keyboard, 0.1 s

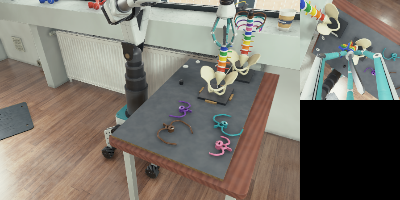R 344 424 1111, 13 97 19, -47 23 -85, 28, tips 0 -19 200, 18 10 200, -18 11 200. Base. Camera 1451, -2 55 83, 100 4 0

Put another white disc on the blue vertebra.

> f1 z2 index 1 0 0 middle 0 1 0
